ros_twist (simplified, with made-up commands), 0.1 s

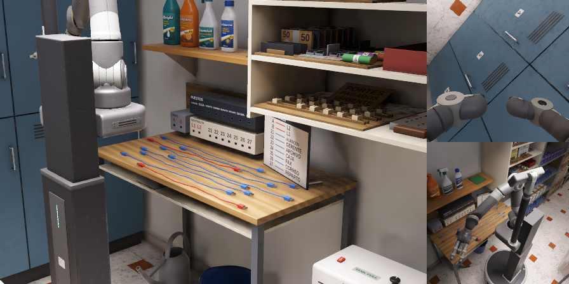R 160 554 1185, -5 58 -81, -65 59 47, 20, tips 0 -24 158, 30 124 157, 0 19 160, -30 124 158. Camera -925 -1677 1544, 63 73 -27, 75 -66 0

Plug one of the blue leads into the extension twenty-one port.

twist: {linear: {x: 0.170, y: -0.001, z: 0.022}, angular: {x: 0.33, y: -0.72, z: 0.05}}
gripper: {position: 0.022}
thumb: {thumb_x: 0.000, thumb_y: 0.000, thumb_z: 0.000}
index: {index_x: 0.000, index_y: 0.000, index_z: 0.000}
middle: {middle_x: 0.000, middle_y: 0.000, middle_z: 0.000}
ring: {ring_x: 0.000, ring_y: 0.000, ring_z: 0.000}
